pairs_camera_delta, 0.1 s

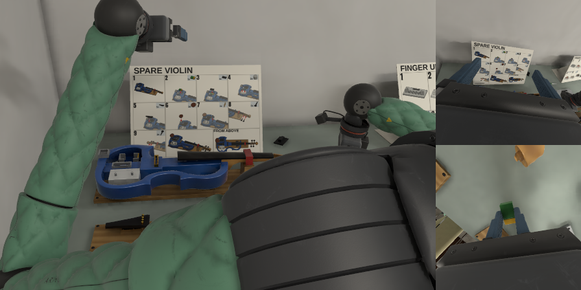R 328 71 1085, -12 86 50, 27 -46 85, 25. L -136 -249 919, 18 -12 98, 98 4 -18, 110. Base. Camera 1503, 1 -88 -47

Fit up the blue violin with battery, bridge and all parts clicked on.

R: position x=-13 y=-51 z=-19 rotation rx=-0.2 ry=-1.1 rz=-0.3 grip=-25 | L: position x=+0 y=+0 z=+0 rotation rx=+0.1 ry=+0.0 rz=+0.0 | base forward=+0 left=+0 turn_left=+0.0
